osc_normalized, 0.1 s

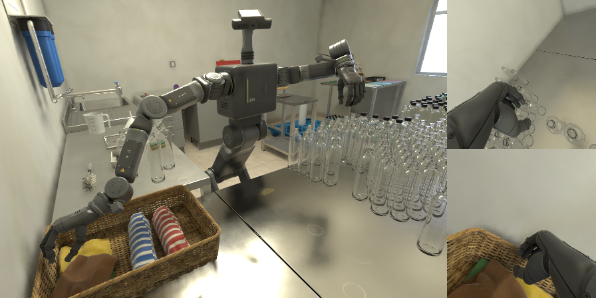R 286 -908 112, 19 -48 -86, -8 -88 47, 21, tips 15 29 124, 21 64 125, 4 65 125, -13 66 122, -28 68 109. L 428 146 393, 0 0 -100, -90 43 0, 31, tips 15 -24 124, 21 -70 125, 4 -70 125, -12 -70 122, -28 -72 109. Base. Camera 944 -806 604, -77 52 -38, 57 82 -4

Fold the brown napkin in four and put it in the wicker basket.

[0.002, 0.019, 0.045, 0.018, 0.016, 0.018, 0.55, 0.000, 0.000, 0.000, 0.000, 0.000, 0.000, 0.000, 0.000, 0.000, 0.000, 0.000, 0.000, 0.000, 0.000, 0.000, 0.000, 0.000, 0.000, 0.000, 0.000, 0.000, 0.37, 0.000, 0.000, 0.000, 0.000, 0.000, 0.000, 0.000, 0.000, 0.000, 0.000, 0.000, 0.000, 0.000, 0.000, 0.000, 0.000, 0.000, 0.000]
